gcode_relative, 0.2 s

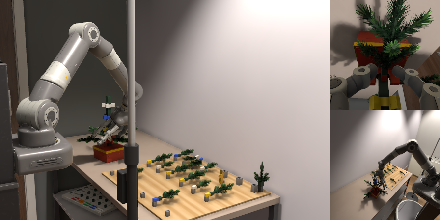R 502 370 886, -19 40 -90, -96 -28 8, 26, tips 0 -25 176, 30 116 164, 0 24 178, -30 114 165. Base. Camera -204 -1408 1436, 48 85 -21, 87 -49 1

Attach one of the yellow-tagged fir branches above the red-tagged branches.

G91 G1 X-0.3 Y-1.2 Z1.8 A0.0 B0.0 C0.0 S26.5
M100 (index) 0.0 2.7 -2.9
M100 (ring) 0.0 2.9 -2.7
